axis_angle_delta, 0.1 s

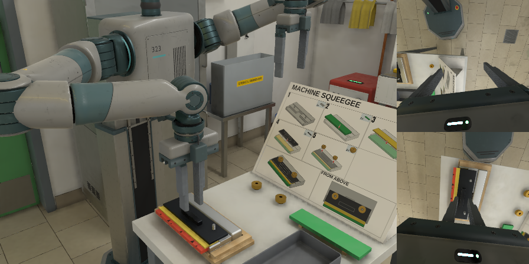R 493 -301 86, 1 0 -100, 20 98 0, 30. L 451 204 296, 0 0 -100, 0 100 0, 128. Base. Camera 1005 -836 579, -62 68 -39, 75 67 -2

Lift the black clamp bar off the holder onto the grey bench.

right position: -0.1 -0.2 0.0; rotation: -0.86 0.48 0.14 0.3
left position: 0.0 0.0 0.0
base: 0.0 0.0 0.0
